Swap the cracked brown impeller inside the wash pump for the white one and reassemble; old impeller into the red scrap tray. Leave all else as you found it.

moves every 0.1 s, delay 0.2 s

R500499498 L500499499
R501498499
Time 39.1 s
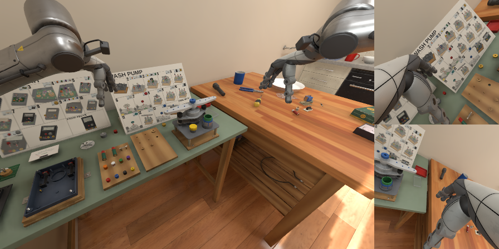C536 R576548366500600500484500599104t509490633i525612635m507613635r489613631e622488263 L430552367500600500516500401104t509510633i525388635m507387635r489387631e369536291

R505496499501501500500
R512494500502501500500
R521491501503502501500
R530489501503502502500e516515493
R536489502504502502500
R540492502504503502500
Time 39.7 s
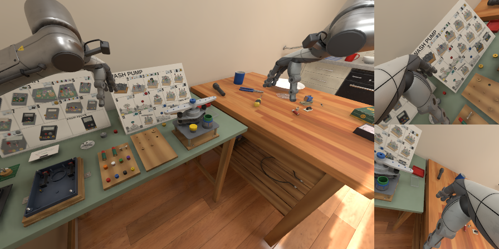C536 R580546367499600502485498599104t509490633i525612635m507613635r489613631e626491261 L430552367500600500516499401104t509510633i525388635m507387635r489387631e369536291

R541496504503502502500
R539501505502501503500e523535501
R534507507501500503500e522539507
R527514510501498502500e520543514
R517519513500496501500e516545522
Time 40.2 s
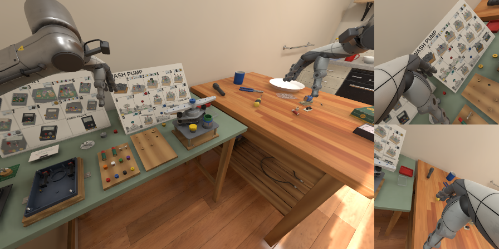C536 R599543370494600508489491599104t509490633i525612635m507613635r489613631e638506258 L430551367500600500516500401104t509510633i525388635m507387635r489387631e369536291

R506522517498493501500e512547532
R495523520497492500500e507546538
R484520523498490498500e500539542
R476518523498489497500e494532544
R470513522498488496500e489523543 L498499498
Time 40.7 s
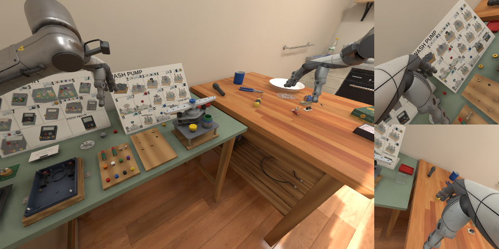C536 R607552377490599506482492598104t509490633i525612635m507613635r489613631e645527269 L430551367500600500516500401104t509510633i525388635m507387635r489387631e369536291

R468510520499489496500e486517541
R469506517499490495500e485512536
R472503514500491495500e485508532
R476501511500493496500e487506525
R483500507500495497500e490503517
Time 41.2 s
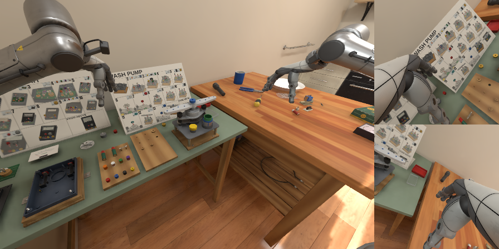C536 R593560389496600500461498592104t509490633i525612635m507613635r489613631e640537289 L430551367500600500516500401104t509510633i525388635m507387635r489387631e369536290

R490499503500497499500
hold
hold
hold
hold
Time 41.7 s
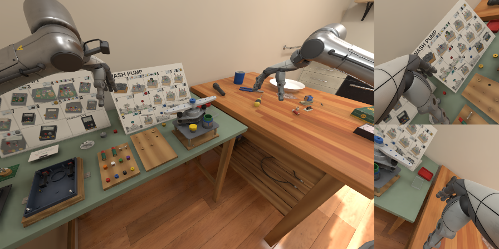C536 R586561393500600500454500589104t509490633i525612635m507613635r489613631e636538296 L430551367500600500516500401104t509510633i525388635m507387635r489387631e369536290

hold
hold
R499498498
R499497497
hold
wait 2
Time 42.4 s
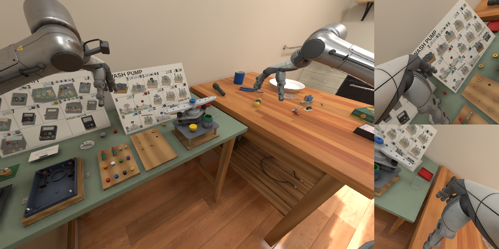C536 R586561392500600500454500589104t509490633i525612635m507613635r489613631e636538296 L430551367500600500516500401104t509510633i525388635m507387635r489387631e369536290

B500499502
B502496512
B506490529
B511484546
B513479558
B514478563
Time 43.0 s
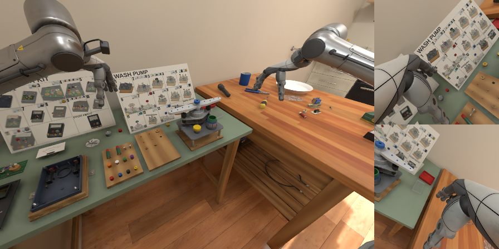C536 R586560393500600500454500589104t509490633i525612635m507613635r489613631e637538294 L430551367500600500516500401104t509510633i525388635m507387635r489387631e370536293

B513479560
B511483549
B507489533
hold
hold
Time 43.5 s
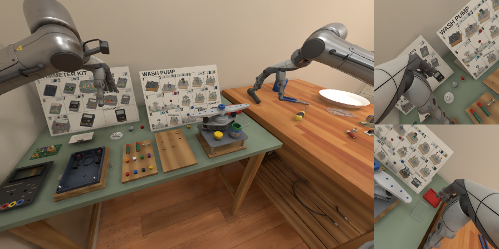C536 R586561392500600500454500589104t509490633i525612635m507613635r489613631e636538293 L430551367500600500516500401104t509510633i525388635m506387635r489387631e369536291

hold
hold
hold
hold
hold
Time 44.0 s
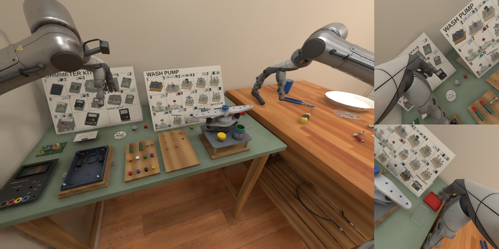C536 R586560392500600500454500589104t509490633i525612635m507613635r489613631e636538296 L430551367500600500516500401104t509510633i525388635m507387635r489387631e369536290

hold
hold
Lr500504501
Lr499525499
Li501500500r499561478
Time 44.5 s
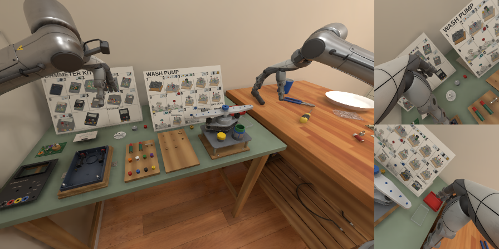C536 R586560392500600500454500589104t509490633i525612635m507613635r489613631e636538296 L430551367500600500516500401104t509510633i525388635m507387635r489387631e369536290

Lr500562450
Lr502537445
Lr502509465
Lr501500487
Lr500500496
